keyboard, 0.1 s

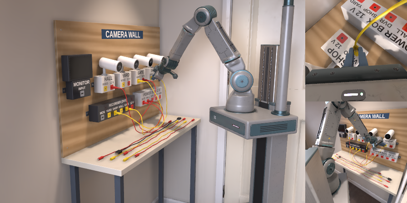R 7 244 2079, -44 46 77, -32 72 -62, 11. Base. Camera 542, 0 19 98, 100 0 0

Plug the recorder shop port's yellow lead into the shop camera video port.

> x11
